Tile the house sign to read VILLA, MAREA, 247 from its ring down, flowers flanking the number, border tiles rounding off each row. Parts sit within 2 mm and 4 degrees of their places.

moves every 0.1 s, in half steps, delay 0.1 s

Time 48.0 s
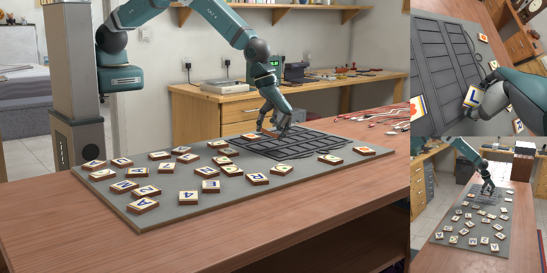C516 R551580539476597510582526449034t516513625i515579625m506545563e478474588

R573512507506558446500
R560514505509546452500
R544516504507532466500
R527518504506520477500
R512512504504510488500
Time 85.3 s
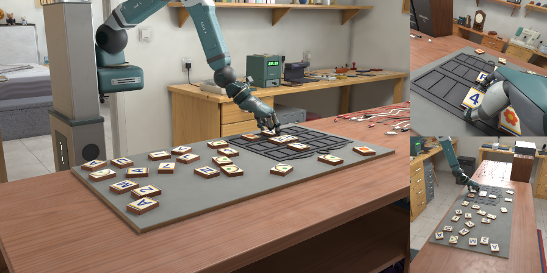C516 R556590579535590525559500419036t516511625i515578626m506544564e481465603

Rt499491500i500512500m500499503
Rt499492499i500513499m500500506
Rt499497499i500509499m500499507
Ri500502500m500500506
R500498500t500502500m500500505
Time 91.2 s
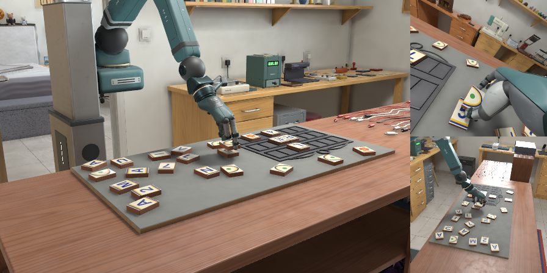C516 R519583527523597510540500408034t515513624i515578625m506545562e460460582

R541496609502482497500
R537502611502482497500
R529506601502484497500
R522508584501486498500
R515510559501490498500
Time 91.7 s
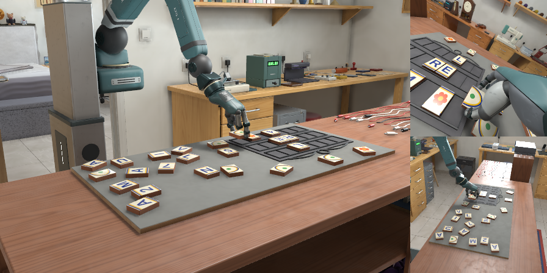C516 R528583554523596514553500415034t515513624i515578625m506545562e465455593

R510512539501494498500
R505508521
hold
R500500503502500501500
hold
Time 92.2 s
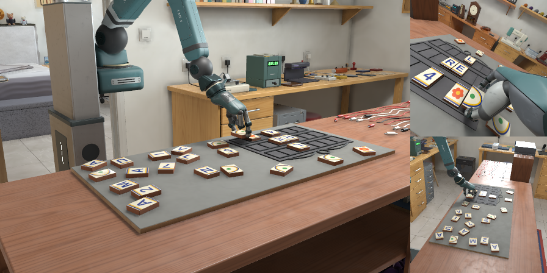C516 R529585561523596515557500418034t515513624i515578625m506545562e468456596

hold
Rt502519497i502482497
Rt502516498i501485498
Rt502513499i501487499
Rt501512499i501489499
Rt500510499i501490499
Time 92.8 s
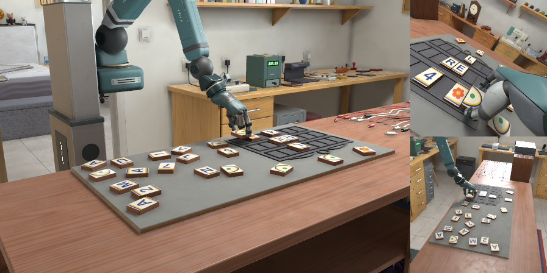C516 R529585561523596516557500418034t516513624i515578625m506545562e468456596

hold
R500502500t500509499i501491499
R500512500t500508499
R498524499499498502500i501492499
R500522497m500500501
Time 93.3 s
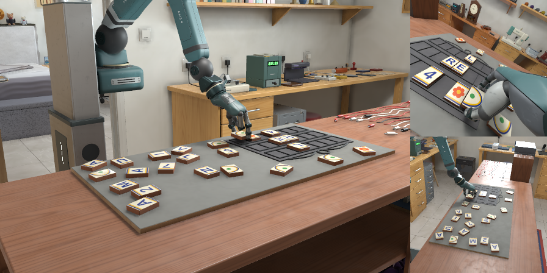C516 R529587561522596516557500418035t516512624i515578626m506545562e468456596

R501514498
R500506500
hold
R500502500
Rm500500501
Rt500508500
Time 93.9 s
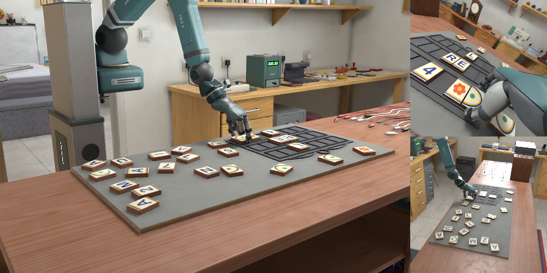C516 R529590561522596516557500418035t516512624i515578625m506545563e470459594

hold
hold
hold
Rt500504500i500496500
Rt500500499i500499500
R500500500t500498500i500502500
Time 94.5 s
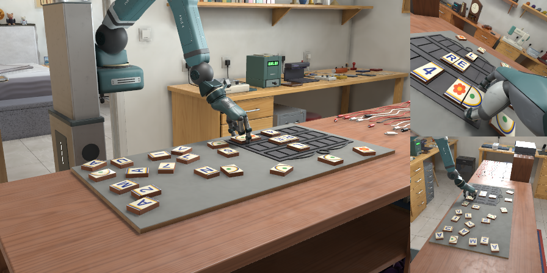C516 R529590561522596516557500418035t516512625i515579625m506545564e470459594

Rt500496500i500504500
Rt500491500i500511500m500499502
Rt500493500i500512500m500499505
R500500500t500497500i500507500m500499507
Rm500500506
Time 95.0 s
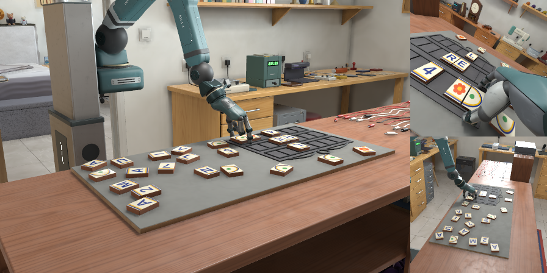C516 R529590561522596516557500418047t516504624i515588626m506544566e470459594

Ri500499500m500500505
Rt499501500
R500492500m500500502
R500482500
R495474489500504500500
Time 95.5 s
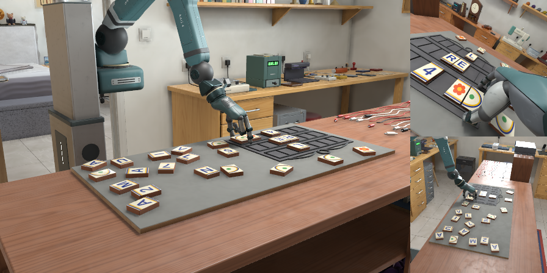C516 R529589561522596516557500418047t515504624i515590626m506543574e470459595

R485474470500508500500
R470478445501514498500
R455484422501520498500
R443486407501524498500
R435490398500526497500
